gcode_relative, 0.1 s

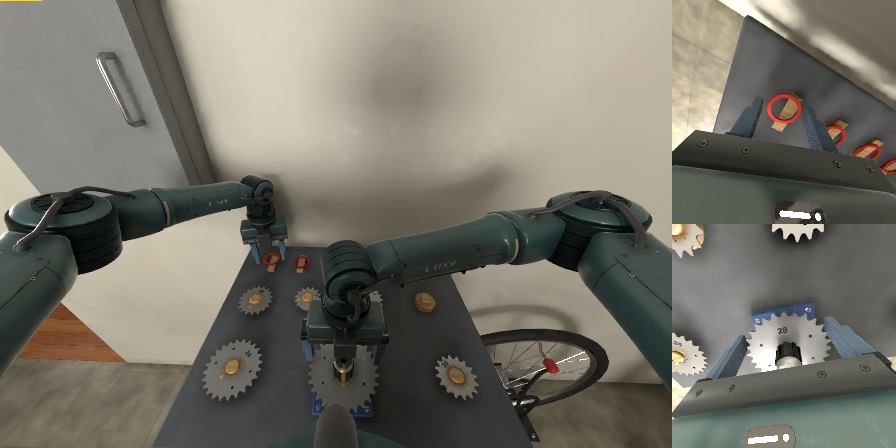R 321 -13 52, 0 0 -100, -3 -100 0, 106. L 600 184 20, 0 1 -100, 23 -97 -1, 57. Base. Head 0 35. Camera 117 0 477, 81 0 -58, 0 -100 0

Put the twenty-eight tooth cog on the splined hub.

T1 G91 G1 X0.0 Y0.0 Z0.0 A0.0 B0.0 C0.0 S92.0
